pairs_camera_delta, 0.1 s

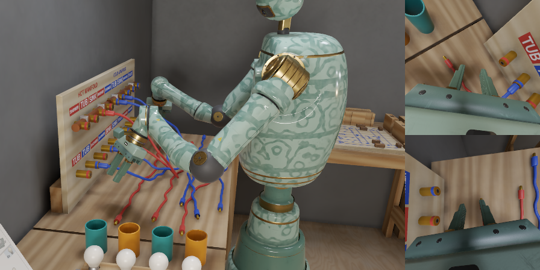R -204 -70 1835, -13 64 76, 99 7 11, 32. L -276 125 1245, -53 85 7, -58 -42 70, 35. Base. Camera 1460, 6 -95 -32

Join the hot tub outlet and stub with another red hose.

R: position x=+12 y=+45 z=-1 rotation rx=-1.1 ry=+8.6 rz=+2.4 | L: position x=+8 y=+20 z=-4 rotation rx=-0.9 ry=-11.3 rz=-5.8 | base forward=+0 left=+0 turn_left=+0.0
